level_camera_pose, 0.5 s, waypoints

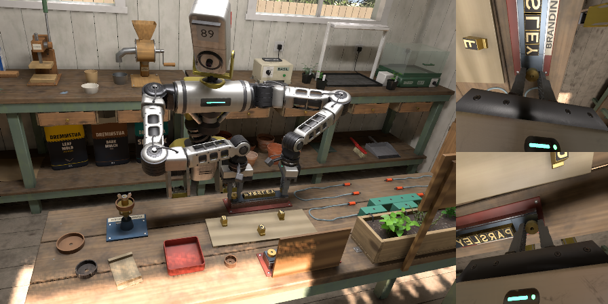R 86 743 1015, 0 100 0, -96 0 -27, 24. L 282 741 1072, 0 100 0, -7 0 100, 25. Base. Camera 1616, 4 48 87, 100 -9 0
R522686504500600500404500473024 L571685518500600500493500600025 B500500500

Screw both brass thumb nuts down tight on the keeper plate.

R521686504500600500426500568000 L571685518500600500582500557000
